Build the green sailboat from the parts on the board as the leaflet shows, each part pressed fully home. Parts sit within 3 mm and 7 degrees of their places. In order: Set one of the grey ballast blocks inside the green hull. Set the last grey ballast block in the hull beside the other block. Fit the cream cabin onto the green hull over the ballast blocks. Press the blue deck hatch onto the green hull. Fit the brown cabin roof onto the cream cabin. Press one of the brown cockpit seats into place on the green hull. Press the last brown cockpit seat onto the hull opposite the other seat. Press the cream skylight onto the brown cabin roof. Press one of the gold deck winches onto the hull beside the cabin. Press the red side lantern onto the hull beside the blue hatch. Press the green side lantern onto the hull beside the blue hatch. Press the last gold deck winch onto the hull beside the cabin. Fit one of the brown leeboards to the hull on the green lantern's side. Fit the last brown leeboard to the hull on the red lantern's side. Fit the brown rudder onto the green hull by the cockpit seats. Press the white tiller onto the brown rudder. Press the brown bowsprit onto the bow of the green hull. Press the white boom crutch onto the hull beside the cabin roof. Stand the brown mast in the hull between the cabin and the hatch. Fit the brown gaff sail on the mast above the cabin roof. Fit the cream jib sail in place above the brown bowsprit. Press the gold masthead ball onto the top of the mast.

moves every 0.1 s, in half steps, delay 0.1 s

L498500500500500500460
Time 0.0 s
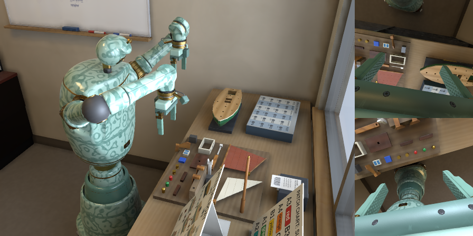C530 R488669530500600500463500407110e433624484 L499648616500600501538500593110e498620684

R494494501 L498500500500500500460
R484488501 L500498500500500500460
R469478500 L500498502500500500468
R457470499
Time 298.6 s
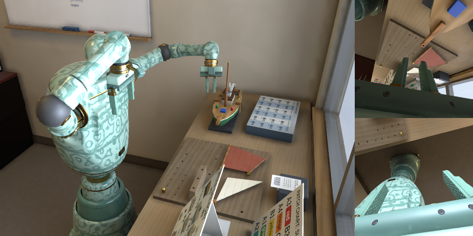C530 R452632504500600500468500405110e413607451 L538680620497588453600500494023e481645687

L498538398521512498500
L502538400519512498500
L504540401517512497500
L508542402517510497500
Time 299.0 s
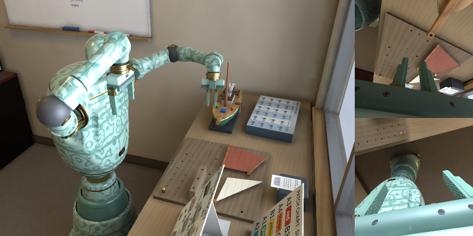C530 R452632504500600500468500405110e413607451 L538689599495594467599501486023e494643673

L510544402517510495500e556488407
L512546400517510495500
L516546403517510495500
L517548406517510495500
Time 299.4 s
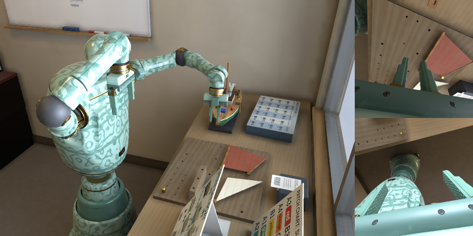C530 R452632504500600500468500405110e413608451 L540697581495597478598501479023e503641658

L519550406517510495500
L521552408515510495500
L520556412513508495500
L518556422513508495500
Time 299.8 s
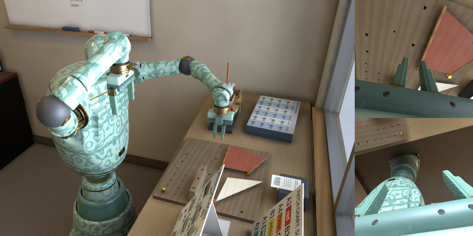C530 R452632503500600500468500405110e413607451 L544710559497600492596501472023e510645626

L516552434511506494500
L513548447509504496500
L512542462505504497500
L508536479503504496500
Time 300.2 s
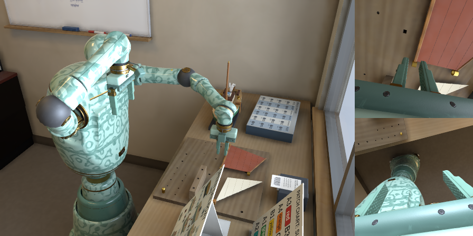C530 R452632503500600500468500405110e413607451 L547720547498600499595501468023e508651608

L504528491
L503514496500500498500
hold
hold
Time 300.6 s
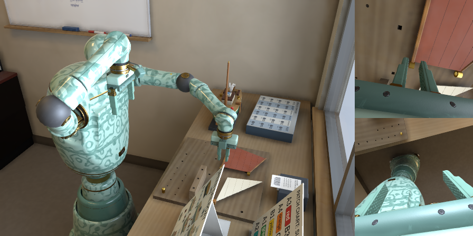C530 R452632504500600500468500405110e413608451 L547724545500600499594500467023e507654605

hold
L500510500
L500522500
L498530500
L500528500
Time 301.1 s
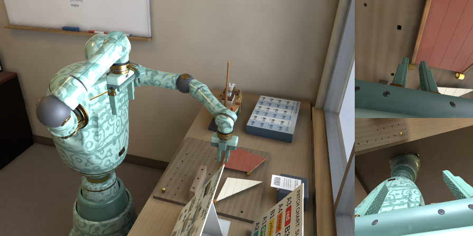C530 R452632503500600500468500405110e413608451 L547727545500600499594500467023e507656604

L500524500
L500514500
L498506500
hold
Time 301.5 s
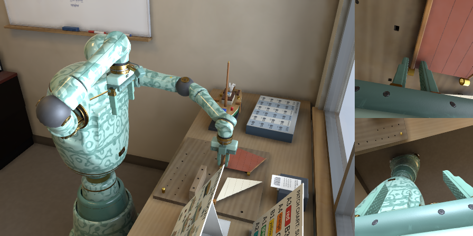C530 R452632503500600500468500405110e413608451 L547732545500600499594500467022e506659603

hold
L500500502500498500477
hold
L500500500500500500500
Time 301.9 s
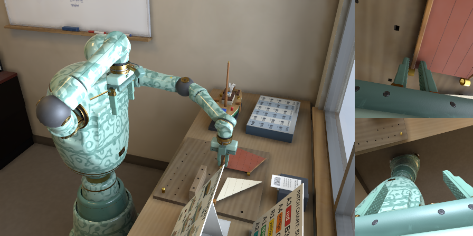C530 R452632503500600500468500405110e413608451 L547732545500600499595500468007e506659603

hold
hold
hold
L498490502
L500478502
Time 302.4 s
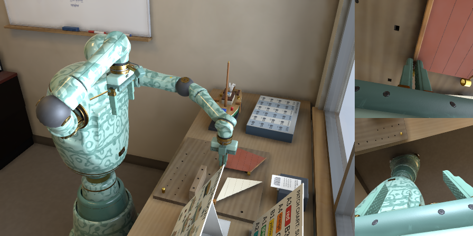C530 R452632503500600500468500405110e413608451 L547732545500600499595500468007e506658603

L504464511499500496500
L506456522497500493500
L510446539496500489500
L515440554495500485500
